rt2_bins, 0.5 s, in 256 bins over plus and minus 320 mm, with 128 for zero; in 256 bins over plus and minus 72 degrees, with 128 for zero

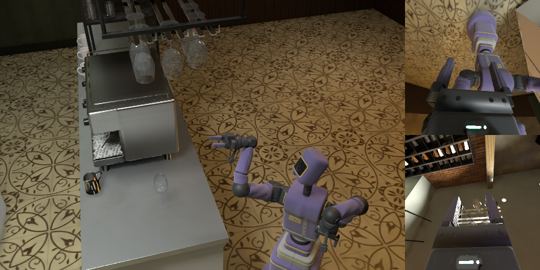R 232 -419 538, 65 -74 20, 74 67 9, 48. L 337 161 319, -13 0 -99, 0 -100 0, 68. Camera 1455 275 1666, -67 -41 -61, -51 86 -2

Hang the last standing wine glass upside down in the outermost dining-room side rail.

0 130 105 83 188 77 115 75 128 128 128 128 128 128 0
